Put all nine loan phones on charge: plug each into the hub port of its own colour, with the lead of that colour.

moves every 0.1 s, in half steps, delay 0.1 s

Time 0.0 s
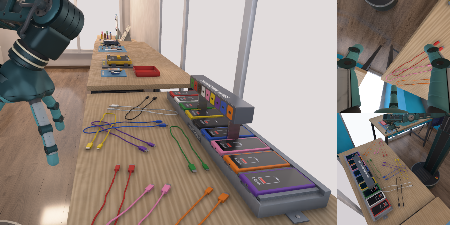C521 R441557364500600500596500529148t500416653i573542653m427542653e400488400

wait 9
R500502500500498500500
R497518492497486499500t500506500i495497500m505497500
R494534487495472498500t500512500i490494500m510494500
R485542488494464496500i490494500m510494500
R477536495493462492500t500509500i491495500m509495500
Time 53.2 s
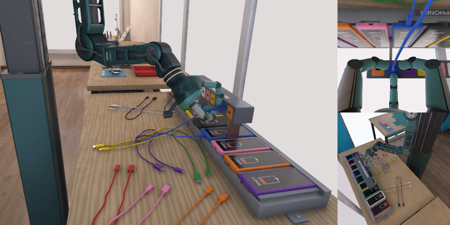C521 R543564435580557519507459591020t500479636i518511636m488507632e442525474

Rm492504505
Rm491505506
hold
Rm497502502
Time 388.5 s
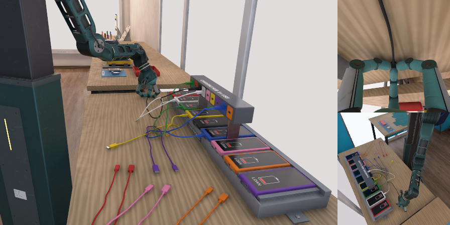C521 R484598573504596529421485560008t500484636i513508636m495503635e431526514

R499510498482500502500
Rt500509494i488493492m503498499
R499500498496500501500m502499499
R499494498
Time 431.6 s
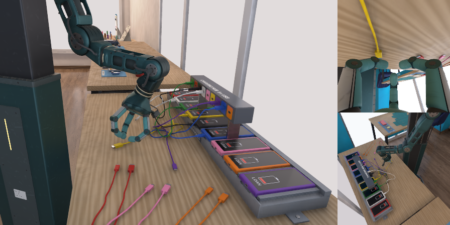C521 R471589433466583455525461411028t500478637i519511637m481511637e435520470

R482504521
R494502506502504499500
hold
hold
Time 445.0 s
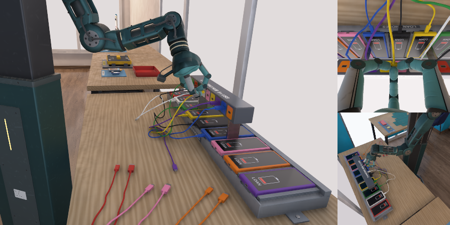C521 R535558460552585512522474594006t500484637i514508637m502499629e444518477

R500532500504500488500t500516487i479489480m506497499
R500542500504500486500t500519484i476487475m509495495
R502538499503500484500i476487475m508496497
R504536501504500482500t500519485i475486475m503499502
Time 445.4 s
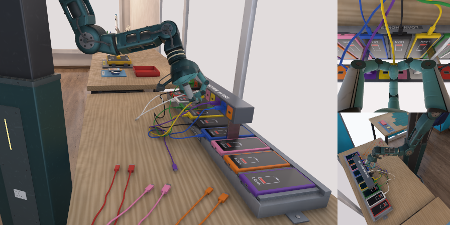C521 R536565460560579514519470593010t500486635i514508636m509495625e439520477

R507534502504500482500i475486476m498502506
R507534502504500482500t500518488i477487481m504498496
R505530502503500484500
R503518501
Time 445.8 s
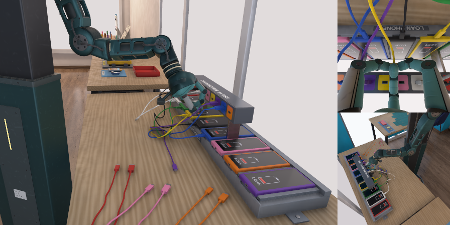C521 R537572461569570516514465592012t500487636i514508636m512493623e435521477

Rt500517489i477487482m501499500
Rt500513491i481489486m496502505
R500500500502500499500t500512492i482489487m495503506
Rt500513491
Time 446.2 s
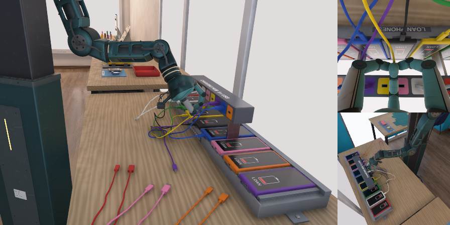C521 R538572461570570516514464592012t500487637i514508637m511494625e434521477

Rm498501501
R500500500
R506504498506504498500
R512506498509506497500
R515504499508504497500
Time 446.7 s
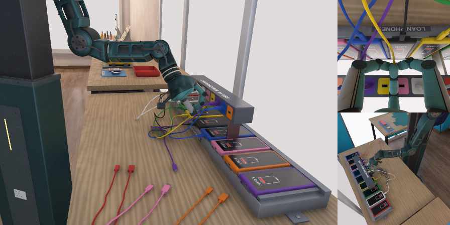C521 R538573461571568517515462591011t500487637i514508637m509495625e435521477

R516502503
R510498503
R505494502
R501490502
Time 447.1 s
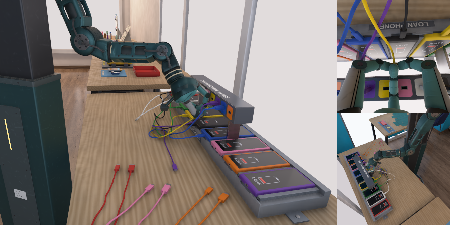C521 R541573461572567518516459590011t500487637i514508637m509495625e437520477

R500488500
R500488500
R502488499t500516489i478487483m502499499
R504488499t500518487i475486479m505497496
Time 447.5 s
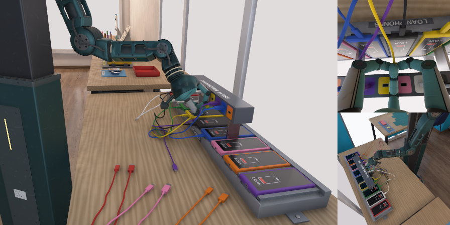C521 R541571461571568518516459590011t500487637i514508638m509495626e437521477

R502488499t500520484i473484475m507496493
R495492498t500523481i470483470m508495491
R486498496500500500500t500524478i468482466m507496492
R477496495499500504500t500525477i468481464
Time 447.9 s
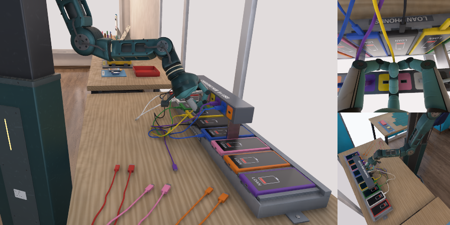C521 R540570461572567518516459590016t500487638i514508638m517490618e436521477

R475488494497500510500m502499499
R482478496496500520500t500523480i468482467m499501504
R492472496495498529500t500519484i471483473m496503508
R499466496493498534500t500516488i475485479m493504509
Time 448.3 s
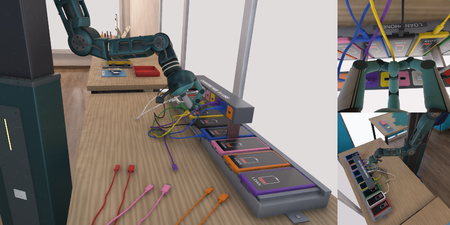C521 R536566460565574516520463591017t500489637i515509638m519489617e439520477

R500470494493498534500t500513491i479488484m492505509
R503478484495498527500i480488485m493504506
R508488474496500520500m496502503
R509500476496500514500
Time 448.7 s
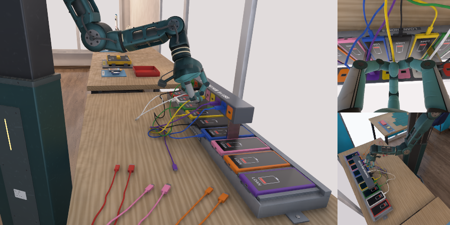C521 R536562457547587514526472593012t500488638i515509639m512493625e450515475

R509508484497500510500
hold
hold
hold
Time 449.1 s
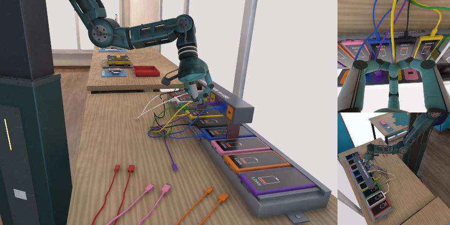C521 R537562454542590512527475593012t500488638i515509639m511493625e453513474

hold
hold
hold
hold
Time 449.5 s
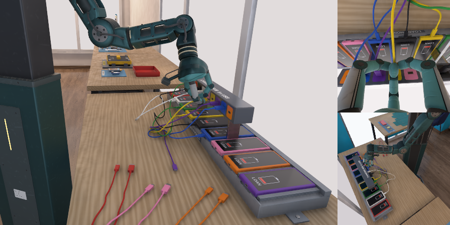C521 R537562454542590512527475593012t500488638i515509639m511493625e453513474

hold
R500500500
hold
hold
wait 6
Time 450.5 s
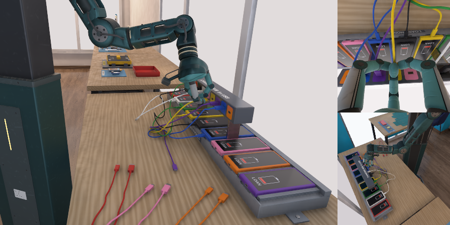C521 R537563454542590512527475593012t500488638i515509639m511493625e453513474

hold
hold
hold
hold
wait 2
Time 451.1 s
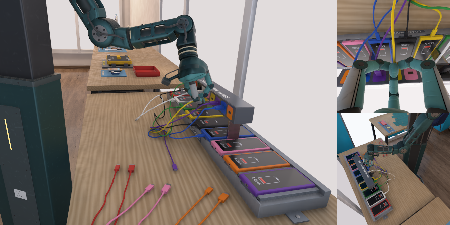C521 R537563454542590512527475593012t500488638i515509639m511493625e453513474

hold
hold
hold
hold
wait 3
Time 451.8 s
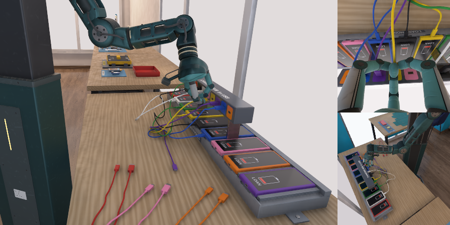C521 R537563454542590512527475593012t500488638i515509639m511493625e453513474

hold
hold
hold
hold
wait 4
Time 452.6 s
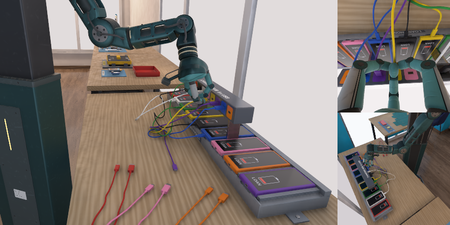C521 R537563454542590512527475593012t500488638i515509639m511494625e453513474

hold
hold
hold
hold
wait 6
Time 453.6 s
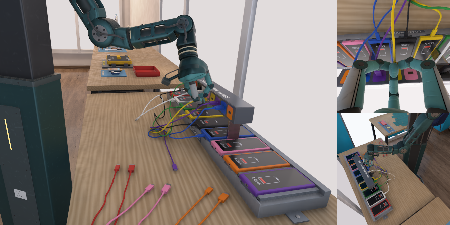C521 R537563454542590512527475593012t500488638i515509639m511494625e453513474

hold
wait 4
Rt500515488i479487483m500500501
Ri479487483
Rt500514489i480487484m499501501
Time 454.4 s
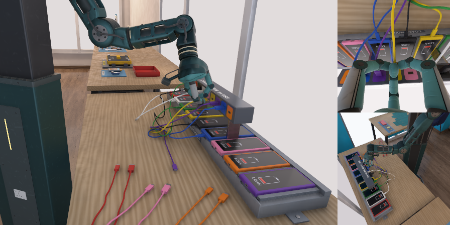C521 R537563454542590512527475593012t500488638i515509639m511493625e453513474

Ri480487484
Ri480487484
hold
Rt500516487i478486481m501499499
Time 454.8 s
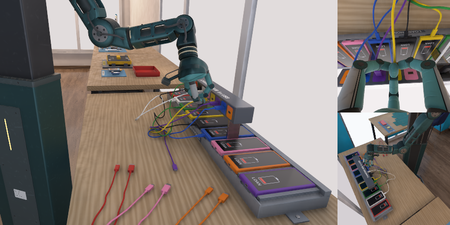C521 R537563454542590512527475593012t500488637i515509639m511494625e453513474

Ri477485480m502499499
Rt500514489i480487483m499500501
Rt500513490i480487484m498501502
Ri480487484
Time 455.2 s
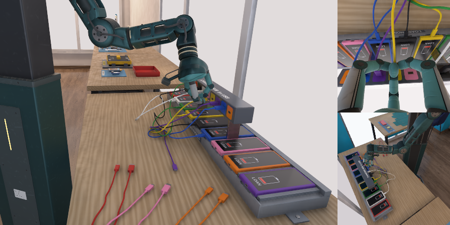C521 R537563454542590512527475593012t500488637i515509639m512493624e453513474

Ri480487484
Rt500514489i479487483m500500501
Rt500517487i476485479m502499498
Rt500519485i473483475m505497496
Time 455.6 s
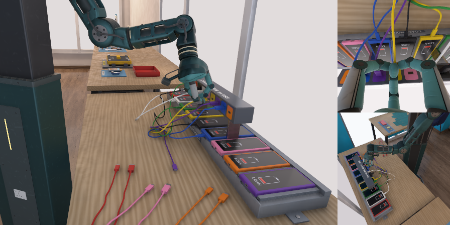C521 R537563454542590512527475593012t500488637i515509639m511493625e453513474

Rt500517487i476485479m502499499
Rt500513491i480487484m497502504
Ri480487484
Ri480487484
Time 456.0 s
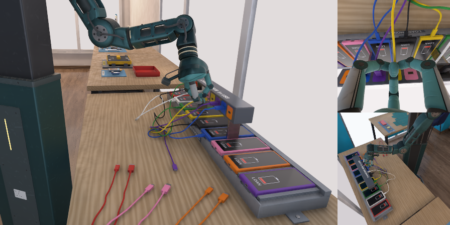C521 R537563454542590512527475593013t500488637i515509639m513493624e453513474

hold
Rt500514489i478486482m500500501
Rt500517487i475485478m502499498
Rt500519484i473483474m505497495
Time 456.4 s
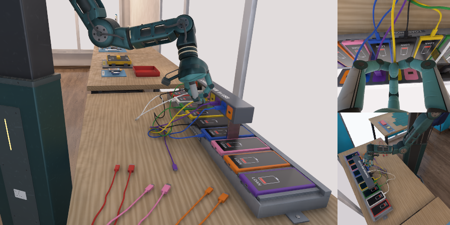C521 R537563454542590512527475593012t500488637i515509639m512493625e453513474

Rt500516487i476485478m502499498
Rt500513490i479487483m497502503
Rt500512491i479487483m495503505
Ri479487483
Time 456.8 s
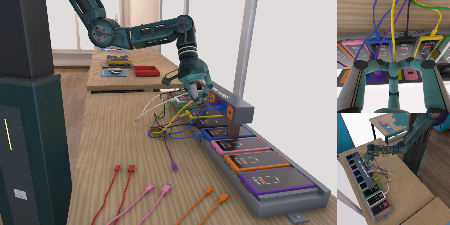C521 R537563454542590512527475593013t500489637i515509639m513493624e453513474

hold
Rt500513490i478486482m500500501
Rt500516487i475485477m502499498
Rt500518485i472483473m505497495
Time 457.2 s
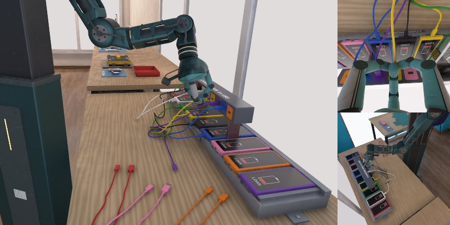C521 R537563454542590512527475593012t500488637i515509640m512493625e453513474

Rt500516488i475485478m502499499
Rt500512492i479487483m497502504
Ri479487483
Ri479487482
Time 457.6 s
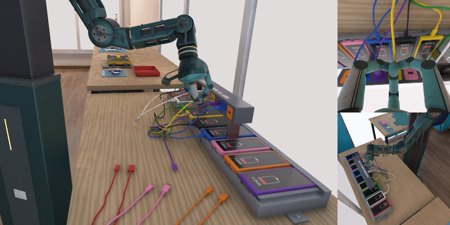C521 R537563454542590512527475593013t500489637i515509640m513493624e453513474

hold
Rt500513490i478487482m499501501
Rt500516488i475485478m502499498
Rt500517486i473484475m503498496
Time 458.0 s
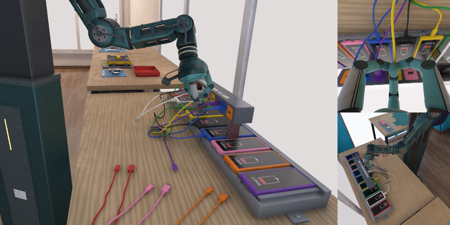C521 R537563454542590512527475593012t500488637i515509640m511493625e453513474

Ri474484475m503498497
Rt500513490i478486481m498501502
Rt500512491i479487482m496502505
Rt500512492i478487482
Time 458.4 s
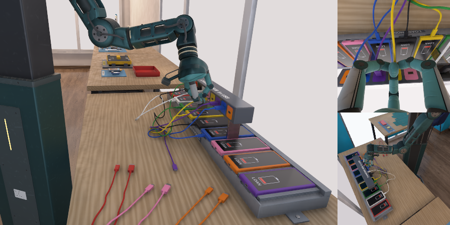C521 R537563454542590512527475593013t500489637i515509639m513492623e453513474

hold
hold
hold
Rt500515488i476485478m501499499
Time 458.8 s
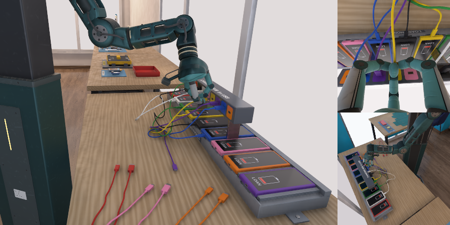C521 R537563454542590512527475593012t500488637i515509640m511493625e453513474

Rt500514489i477486480m500500501
Rt500516487i474485476m502499497
Rt500512491i478487482m498501502
hold
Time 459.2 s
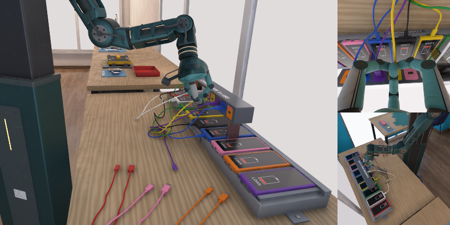C521 R537563454542590512527475593013t500489637i515509639m512493624e453513474

hold
hold
Rt500514490i476486479m501500500
Rt500516487i474484475m503498497
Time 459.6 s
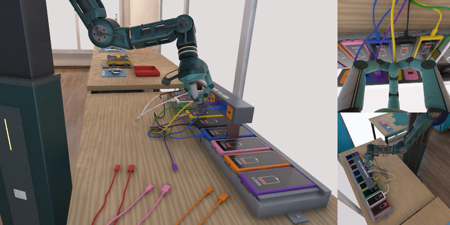C521 R537563454542590512527475593012t500488637i515509640m511493625e453513474

Rt500518486i472483472m504497495
Rt500517487i472484474m503498497
Rt500513491i476486480m498501503
Rt500511492i478487481m495503506
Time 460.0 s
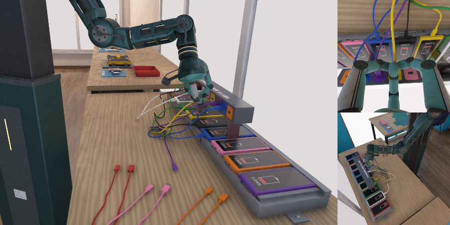C521 R537563454542590512527475593014t500489636i515509639m515491621e453513474

hold
Rm497502503
hold
Rt500514490i476486479m501500500
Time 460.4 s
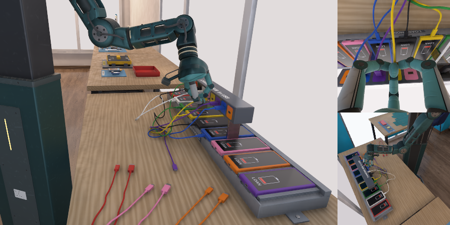C521 R537563454542590512527475593012t500488637i515509639m512493625e453513474

Rt500516488i474485475m503498497
Rt500517486i472484472m504498495
Rt500514490i476486478m499500500
Rt500512492i478487482m496502504
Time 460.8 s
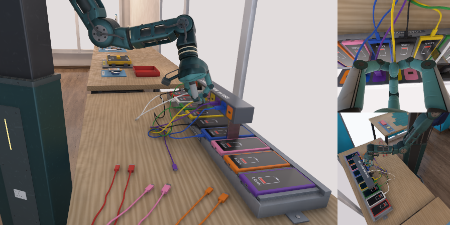C521 R537563454542590512527475593014t500489636i515509639m514492622e453513474

Rm495503506
Rm497502504
hold
Rt500515489i476486478m501499499
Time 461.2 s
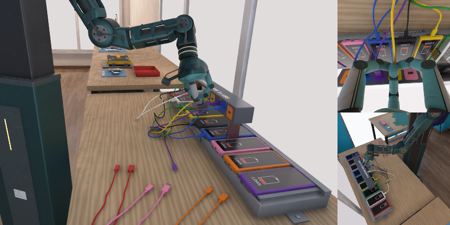C521 R537563454542590512527475593012t500488637i515509639m511494625e453513474

Rt500517487i473485474m504498496
Rt500518486i472484472m505497495
Rt500517487i473484474m503498497
Rt500513491i477487480m497502504
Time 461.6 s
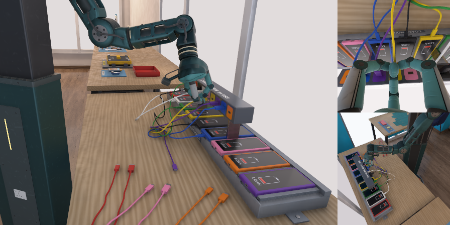C521 R537563454542590512527475593014t500489637i515509639m515492622e453513474

Rt500512492i478487481m494503506
hold
hold
Rt500514490i477487480m501500500
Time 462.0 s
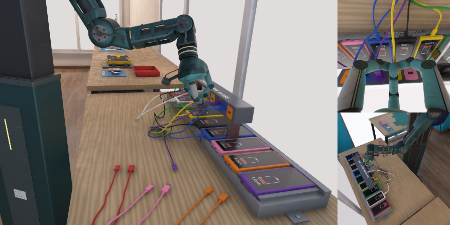C521 R537563454542590512527475593012t500488638i515509639m511494625e453513474

Rt500516487i474485476m503498497
Rt500518485i472484472m505497495
Rt500515488i475486477m501499499
Rt500512492i478488482m496502504
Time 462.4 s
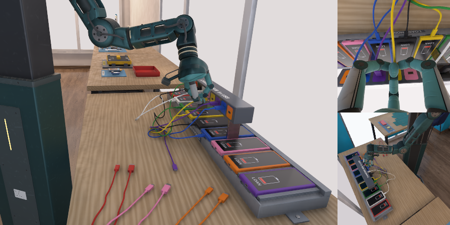C521 R537563454542590512527475593014t500489637i515509639m514492622e453513474

hold
hold
hold
Rt500516488i476486480m502499499
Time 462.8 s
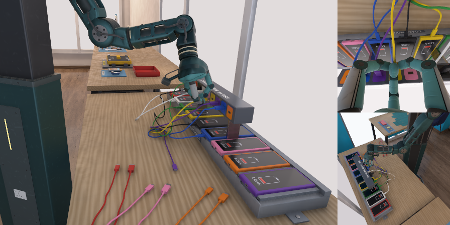C521 R537563454542590512527475593012t500488638i515509639m511494625e453513474

Rt500518486i474485477m504498496
Rt500519484i472484474m505497494
Rt500515488i476486480m501500500
Rt500512491i479488484m496502505
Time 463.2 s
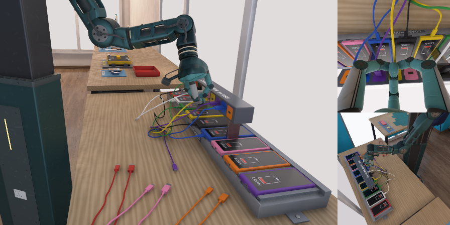C521 R537563454542590512527475593014t500489637i515509639m515491621e453513474

Rm495503506
hold
hold
Rt500514490i477487481m500500499
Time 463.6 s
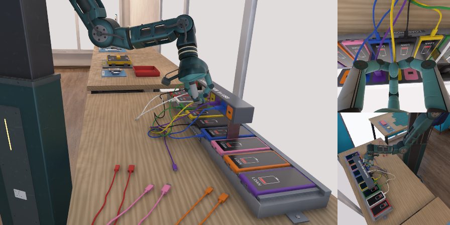C521 R537563454542590512527475593012t500489637i516509640m512493625e453513474

Rt500516487i474485477m502499497
Rt500518485i472484473m505497494
Rt500515488i474485478m502499499
Rt500512492i478487483m497502504
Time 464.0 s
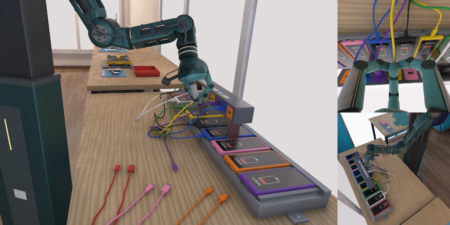C521 R537563454542590512527475593014t500489636i516509639m514492622e453513474

Rm495503506
hold
hold
Rt500513490i476487480m501500500
